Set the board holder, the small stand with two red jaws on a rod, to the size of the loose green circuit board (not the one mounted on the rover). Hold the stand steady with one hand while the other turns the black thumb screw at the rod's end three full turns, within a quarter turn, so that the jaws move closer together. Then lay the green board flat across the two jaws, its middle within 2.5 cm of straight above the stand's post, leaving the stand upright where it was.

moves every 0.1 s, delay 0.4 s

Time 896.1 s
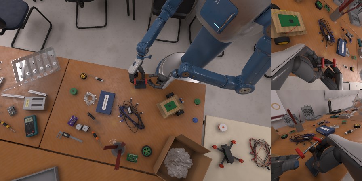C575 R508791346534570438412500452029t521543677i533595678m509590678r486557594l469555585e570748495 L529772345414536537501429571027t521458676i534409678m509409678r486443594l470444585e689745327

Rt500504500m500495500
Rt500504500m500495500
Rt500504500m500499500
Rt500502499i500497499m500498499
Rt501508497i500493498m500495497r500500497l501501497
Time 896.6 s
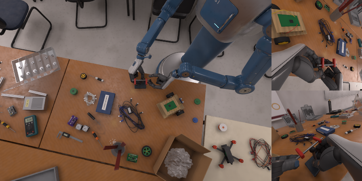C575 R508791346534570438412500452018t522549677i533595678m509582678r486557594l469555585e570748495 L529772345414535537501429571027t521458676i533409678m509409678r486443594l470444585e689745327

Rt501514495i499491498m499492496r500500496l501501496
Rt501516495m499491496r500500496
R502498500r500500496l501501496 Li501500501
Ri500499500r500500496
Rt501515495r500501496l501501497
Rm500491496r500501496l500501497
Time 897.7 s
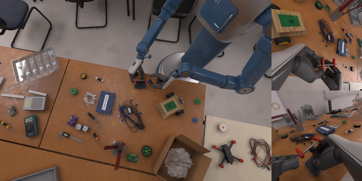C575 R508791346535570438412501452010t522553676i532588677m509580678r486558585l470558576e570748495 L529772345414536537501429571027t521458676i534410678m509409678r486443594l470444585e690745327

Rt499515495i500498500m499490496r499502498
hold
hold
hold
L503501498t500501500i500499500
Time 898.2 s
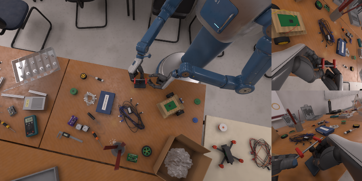C575 R507791349534570438412500452010t523553676i532588677m509580678r486559581l469559573e569748497 L528772345414535537501429571027t521458676i534410678m509409678r486443594l470444585e689745327

L505503496t500497500i499501500m500502500r500500499l501500499
L504502497t500500501i500500501m500501500r500500501l501500500
Lt500497500i500504500m500504500
Ri501500500r500501499 Lt500496500i500504500m500505500r500500501
Lt500495500i500506500
Li500505500m500505500
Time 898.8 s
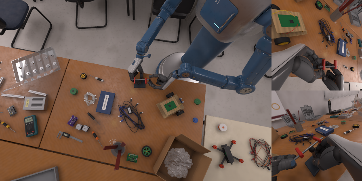C575 R507791349534570438412500452009t522553676i532587677m509579678r485560580l469559573e569748497 L530773344414535537501429571026t522457676i534410678m509410678r486443593l470444584e691744327

Lt500497500i500505500
Lt500499499i500501499m500501499
Lt500492498i499503499m500502499r500500497l500500498
Lt501489497i499504498m500503498r500500496l501500496
L501499500498500500500t500494498i499502499m500501499r500500496
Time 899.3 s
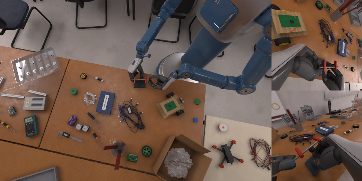C575 R507791349534570438412500452010t522553676i533587677m509579678r486561580l469559572e569748497 L530773344414535537501429571015t522452677i534416678m509417678r486443594l470444585e691744327

L501498501488500500500t501493498i499504499m500502499r500500496l501499496
L501498502476500501500t501492498m500503499r500500496l501499496e496506515
Rt498516494m499490495 L501498504469500501500t501490497i499505499r500500496
L500499505466499501500t500488497i499506498m500504499r500499496l500499497e495508525
L500499506464498501500t500487496i499507498r499499496l500500497e491506516
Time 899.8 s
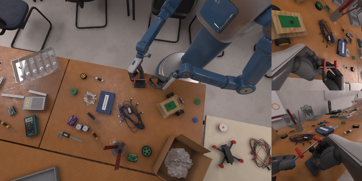C575 R507791348534570438412500452010t522553676i533587677m509579678r486561579l469559572e569748497 L530773344414538534502435576011t522450676i533417677m509418677r486443590l470444580e690745328

L500500506462499501500t500485495i499508497m500505498r499499496l500499497e489505510
L500501505461499502500r499499496l500499497e489505510
L501502505460499502500t499485495e488504508
L500502506459499502500m500505498r500498498l500499498e485503503
L500503506457500502500e481503499
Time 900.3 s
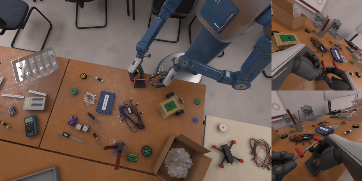C575 R507791349534570437412500452009t521553676i533587677m509580678r486561579l469559572e569748497 L530773345414551505503494600009t523449676i533418678m509420677r486443583l470443575e687748336

Rt502513496m499489495 L500503506458500502500e480502494
L500503505464500502500i498509498r499498499
L501503503471501501500t500490497i499506498m500504498
L501502502481501501500t500497499i500502499m500501499r500500499
Rt503513496i500499500m499488494 L500500501494501500500t500500499i500499500m500499500r501501500
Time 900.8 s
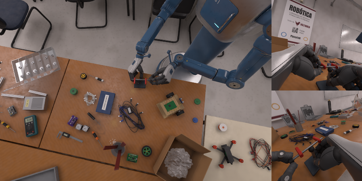C575 R507791349534570438412500452007t519555675i533587677m509579678r486561579l469559572e569748497 L530774345413538468502567574009t522449676i534418677m509420677r486441580l469441572e679749337

Rt503508498i500501500m499490495 L500498499512501500500t500501500i500499500
L501496498528501500500i500499500m500499500
Rt504510497m499489495 L501495496539500499500t500501500i500499500m500499500
Rt504508498m499490495 L502496496545500498500t500503500i500497500m500496500
L502496496545500499500t500504500i500495500m500496500
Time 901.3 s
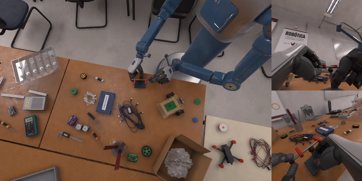C575 R507791349534570438412500452007t519555675i533587677m509580678r486561579l469559572e569747497 L529774346413529461501581558012t522450676i534416678m509418677r486440580l469441572e676749335

L502496496543500499500t500503500e523501526
Ri500497500 L501497496540500498500t500501500i500498500m500498500r499500501l500500501e524502544
Rt501503499i500498500m500501501 L503497496536500499500r499501502l500501502e517501538
R500499501t501501500 L503498495533500499500i500501500
Rm500501502 L502500495532500499500
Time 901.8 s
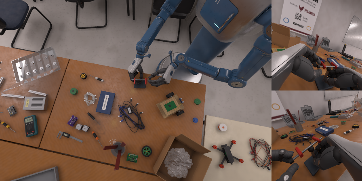C575 R507791349534570438412500452001t521559675i533588677m508572675r486561579l469559572e569748497 L529774345413549495502515599020t522454676i534411678m509414677r487441580l469441572e687749343

Rt500501500 L501500495533500499500i499502499e498498477
L501500496533501499500e498496470
Rt500502500 L501501497533502498500i500501500e498495468
Ri500499500m500499500 L502502498533502498500
R501499500 L502501497529502499500e499493469
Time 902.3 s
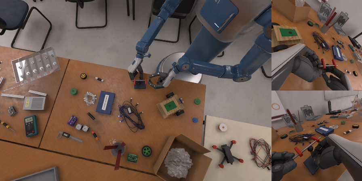C575 R507791349534570438412500452001t522559675i533587677m508574677r486561579l469559572e569747497 L529773344413542526502450587021t522454676i534411678m509413677r486441582l469442574e692749348

Rt500503499i500498500 L501500498516501499500
Rm500498500
Rt501505498i499497499m500498499 Lm500499500r500500501l501500501
Rt501503499i499498499
L501499500500501500500
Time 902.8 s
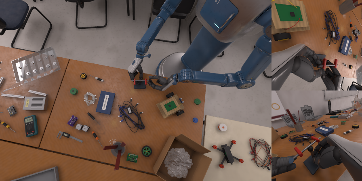C575 R507791349534571438412500452000t522559675i534587678m508573677r486561579l469559572e569747497 L529773344414524544501413550021t522454676i534412678m509413677r486441582l469442574e693746335

Li499500499
Ri500498500 L501499499500499500500
Rt500504499 L501499499500496500500t499502501i499500500m500499501r500501507l501502506
Lt499499501i500502501m500502501r500501511l501502510
L501499500t499497501m500503501
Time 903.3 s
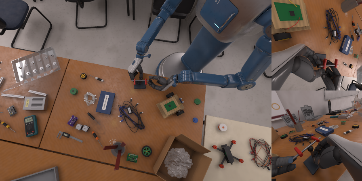C575 R507791349534570438412500452000t522559675i533587677m508573677r486561579l469559572e569748497 L529773344414525545501413550021t522454676i534412678m509412677r486441583l469442575e692746334

Lt500495500i500504500m500505500r500500505
Lt500495500i500506500m500505500
Lt500496499i500503499m500502499r500500499l500500499
Rt501505498i500497499m500498499 Lt501492497i499504498m500503498r500500496l500500497
Rt501507498i500496499m500497499 L501499501t501490497i499505498m500503498l501499496
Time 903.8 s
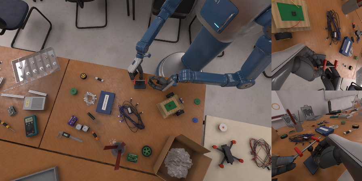C575 R507791349534570438412500452000t522559675i533587678m508573677r486561579l469559572e569748497 L529773343413525542499413550017t521452677i533414678m509415678r486443594l470444585e692747337

Rt501503499i500498499m500498499 Lt501493498i499504499r500500496l501499496
L501499501491500500500t500492498i499505499r500500496l501499496
L501498502480500500500t500491497r500500496
L501497504472499500500t500490497i499506498m499503499r500499496l501499497
L500497505468499500500t501488496i499507498r500499496l500499497
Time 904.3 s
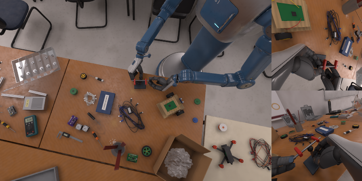C575 R507791349534570438412500452000t522560675i534586678m508573677r486561579l469559572e569748497 L529773343413525542499413550010t522448676i534416678m509418677r486443590l470444581e693747337

Rt500504499m500499500 L500497505466499499500t501486495i499508497m500505498r500499496l500499497
Rt500503499 L500498505466498500500m500504498r500499496l500499497
L500498505466498501500t500486496i498509497m500505498r500499497l500499497e498503531
L500499506465499500500r499499497e495502507
L500499506464499500500e488501478
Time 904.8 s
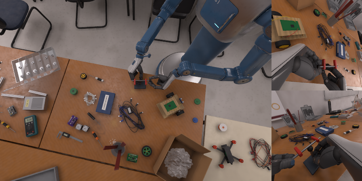C575 R507791349534570438412500452000t522559675i534586677m508572677r486561579l469559572e569748497 L530773343414544525500449586009t522448676i534416678m508419676r486442584l470442576e692749350

L500500505464499501500i499510497r499498499e485501475
L500501505462500501500e485501487
Rt500501499 L500501506460500500500e484502492
Ri500499500r500500501l501500501 L500501506458500500500e481502490
Rr500499502l501499502 L499502505460501500500t500488496i498508497m500504498r500499499l500500499e480501487
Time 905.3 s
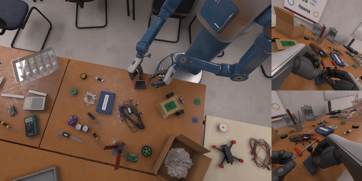C575 R507791349534570438412500452000t522560675i533586677m508573677r486561579l469559572e569748497 L530774344414550492498514599008t522447676i533416678m509419677r486441580l469441573e688750350

Rt500502500r500499503l501499503 L500503504465501500500e481500486
L500502502473501501500t500492498i499505499m500502499
Rr500500502 L500501501483501501500t500498500i500501500m500501500r500501500l500500501
L500499500496501500500t501500500i501500500m500499500
Rl501499501 L500497499514501500500t500501500i500499500
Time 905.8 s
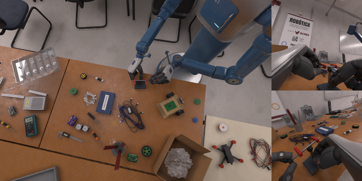C575 R507791349534570438412500452000t522559675i533585677m508572677r486560582l469558574e569747497 L530774345415533460500577564008t521448676i534416678m509420676r486439579l468441572e680751345

Rr500500501 L500496498529500501500m500499500l501500500
L501495497539500501500t500501500i500498500m500499500
Rt500503499i499498500r500500498l500501499 L502495496543500501500t501503499i500496500m500496500
Rr499501497l500501498 L502495496542500500500t501506499i500494499m500493500r500501505l501502503e520499522
Rm500498499r499501496l500501497 L502496496538500500500t500506500i499496500m500494501r500502505l501502504e519500536
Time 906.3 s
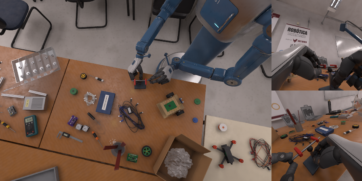C575 R507791349534570438412500452000t522559675i534586677m508573677r486559584l470557576e569747497 L529774345414534463499572569012t521450677i534415678m509418677r486440580l468441573e680751345

Rt500503499i500498499l500501498 L502497496536500500500i499499500r500504507l501503508e514500530
Rt500504499r500501498l500501498 L503498496534500500500r500501508l501501505e507499509
L502498496533500500500m500499500r500501506
Rt500503499r500501499 L502499495533500500500r500499505l501500502e501500496
L502499496533500500500r500500503l500500502e500499489
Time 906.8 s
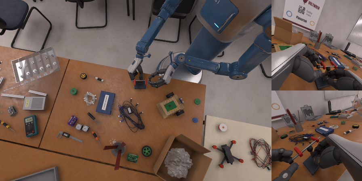C575 R507791349534570438412500452000t522560675i533586678m509573677r485560581l469559573e569748497 L529774344413550497499505600025t521456676i534409678m509411677r486442585l469443577e691750358

Rt500504499 L502499497533501500500l500500502e499498477
Rt500503499 L501500496533501500500l500500503
L501501496533501500500r500500501e499497468
L502502496532502500500e500495465
L502501497521502500500e499496474
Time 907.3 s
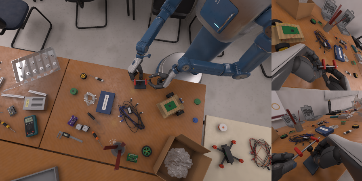C575 R507791349534570438412500452000t522560675i533585677m509573677r486561580l469559572e569747497 L529773344412541526499444583025t521457676i533410678m509410678r486443593l469444582e692749353

L502499498508501499500
Rt500504499 L502499499501501499500
L501500500
Rt500503499
Lt500496500i500504500m500504500
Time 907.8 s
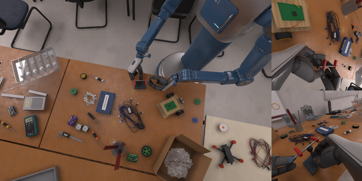C575 R507791349534571438412500452000t522560675i533585677m509573677r486561580l469559572e569748497 L530773343412524541499413550025t521457676i533410678m509410678r486443594l469444584e693748342

hold
L501499500t500496500i500504500m500504500
Lt500496500i500504500m500504500
Li500504500m500504500
Lt500496500i500499500
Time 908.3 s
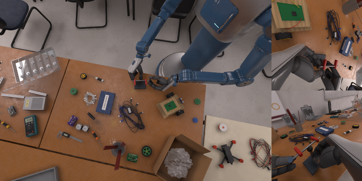C575 R507791349534570438412500452000t522560675i533585677m509573677r486561580l469559572e569748497 L530774343413525542499413550020t521454676i533413678m509413678r486443594l469444584e692748342

Lt500498499i500501499m500500499r500500499
Lt501494498i499504499m500501499r500500496l501500497
Lt501496498i499505499l501499496
L501499500499500500500t500495499i499505499r500500496
L501498501490500500500t500494498i499505498m500502499r500500496l501499496
L501497502479500500500t501492498i499506498m500503499r500500496
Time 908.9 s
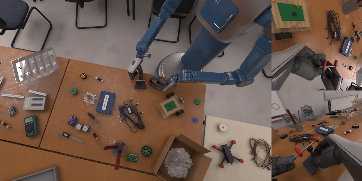C575 R507791349534570438412500452000t522560675i533585677m509573677r486561580l469559572e569748497 L530773343413525542499413550013t521450676i534415678m509417677r486443593l469444584e692748341

L501497504472499500500t501490497i499506498m500504499r500499496l501499497e497505535
L500497505468499500500t501489497i499507498r500499496l500499497
L500497506466499500500t501487496i499508498m500504498r500499496l500499497
L500498505466498500500t501486496m500505498r500499496l500499497e498503526
L500498505467498500500i498510497r499499497l500499497e497502510
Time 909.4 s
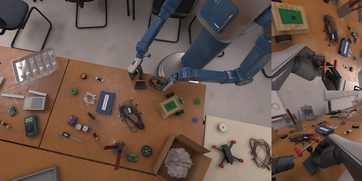C575 R507791349534570438412500452000t522560675i533585677m509573677r486561580l469559572e569748497 L530773343413534536500426567010t522449676i533416678m509419677r486443587l470443578e692749349

L500499506467499500500t501486496r499499498l500499497e493501487
L500499506465499500500m500506498r499498498e487500467
L500500505464500501500e484500471
L500501505462500501500e485501486
L500501507460500500500t501489497i499508498m499504498r500498499e484502492
